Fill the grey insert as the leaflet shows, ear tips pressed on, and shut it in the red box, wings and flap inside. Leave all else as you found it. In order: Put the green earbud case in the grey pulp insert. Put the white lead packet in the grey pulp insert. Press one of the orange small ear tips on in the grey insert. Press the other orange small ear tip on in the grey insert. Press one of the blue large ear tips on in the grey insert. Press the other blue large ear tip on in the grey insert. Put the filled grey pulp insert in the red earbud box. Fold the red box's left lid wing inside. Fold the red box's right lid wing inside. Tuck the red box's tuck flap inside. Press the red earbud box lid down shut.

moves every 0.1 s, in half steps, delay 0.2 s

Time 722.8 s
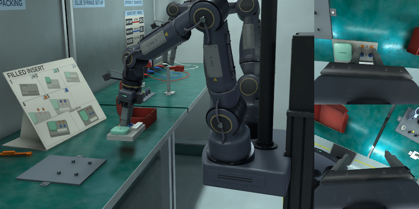C514 R510563715483598496475500597110e595506693 L472596591481598505525500597034e538505545

L516494591
L518500603
L516500607
L518500606501502501500
L516500604
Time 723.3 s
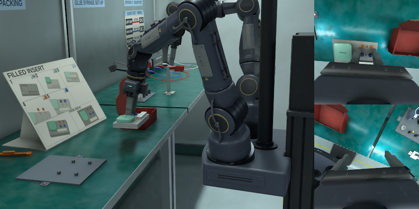C514 R510564715483598496475500597110e595506693 L475595619481598505525500597034e527506555

L516502607
L518502606
L518500606
L518500606500502500500
L517500601e474528581
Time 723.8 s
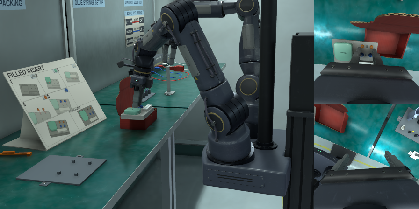C514 R510564715483598496475500597110e595506693 L479595646480598505526500597034e517509575

L509502584
L500506562
L488510538
L482512519
L487508506
